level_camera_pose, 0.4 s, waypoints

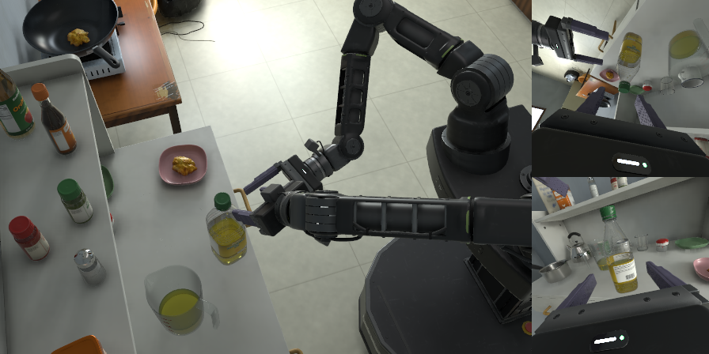R -25 1172 736, -81 18 -55, -56 0 83, 108. L -41 989 627, -49 70 52, -72 0 -69, 66. Camera 2048, -1 82 57, 100 1 0
R494793434419518445444500583108 L490747407451570552428500431066

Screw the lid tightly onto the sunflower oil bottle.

R493793434
